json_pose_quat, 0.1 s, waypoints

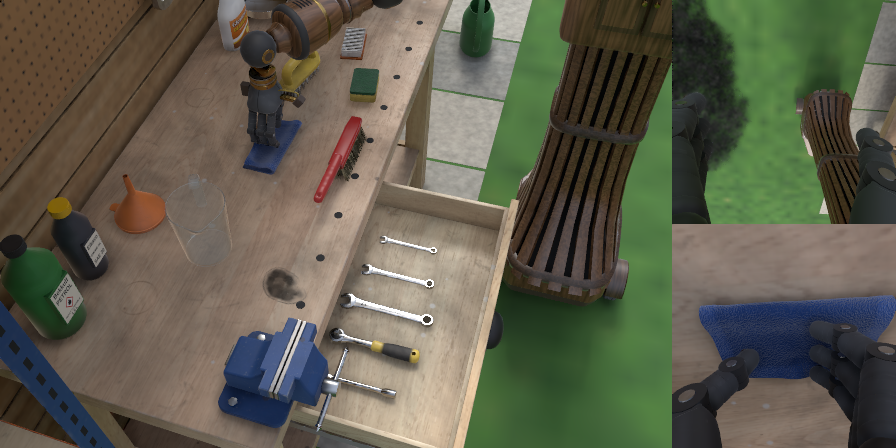R 439 -752 199, 1 1 -100, 100 -1 1, 45, tips 0 -32 145, 23 31 147, 0 31 146, -23 31 147. L 437 369 454, 0 0 -100, 0 -100 0, 126, tips 0 76 145, 23 -74 147, 0 -74 147, -23 -74 147. Camera 1517 -177 1350, -58 -23 -78, -32 95 -5
{"right": {"position": [0.439, -0.752, 0.199], "rotation": [0.000, -0.711, -0.704, -0.009], "gripper": 0.045, "thumb": [0.000, -0.032, 0.145], "index": [0.023, 0.031, 0.147], "middle": [0.000, 0.031, 0.146], "ring": [-0.023, 0.031, 0.147]}, "left": {"position": [0.437, 0.369, 0.454], "rotation": [0.000, 1.000, -0.001, 0.000], "gripper": 0.126, "thumb": [0.000, 0.076, 0.145], "index": [0.023, -0.074, 0.147], "middle": [0.000, -0.074, 0.147], "ring": [-0.023, -0.074, 0.147]}}

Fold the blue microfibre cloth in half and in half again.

{"right": {"position": [0.436, -0.753, 0.179], "rotation": [-0.008, -0.710, -0.704, -0.014], "index": [0.023, 0.031, 0.146]}, "left": {"position": [0.436, 0.369, 0.454], "rotation": [0.000, 1.000, 0.000, 0.000]}}
